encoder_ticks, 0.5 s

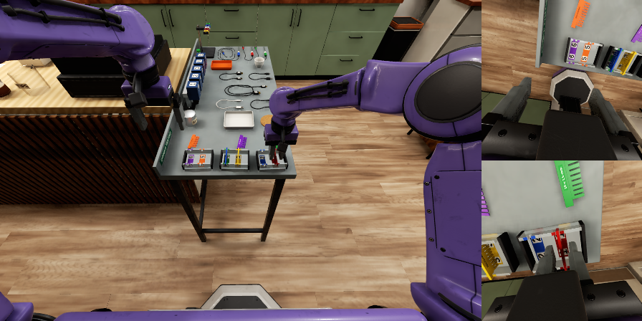R joints 132 3 22 85 -6 -61 42, 558 -126 39, 0 0 -100, 4 -100 0, 24. L joints 157 4 10 89 16 -81 33, 529 206 205, 0 0 -100, 0 -100 0, 94. Torso joints 691. Camera 126 -1 551, 62 -1 -78, -1 -100 0
3551,2078,2301,3011,1975,1350,2527,24,3830,2088,2157,3064,2225,1129,2426,94,691

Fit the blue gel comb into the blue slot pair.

3582,2031,2347,2959,2028,1256,2606,24,3829,2089,2156,3062,2225,1128,2425,94,691
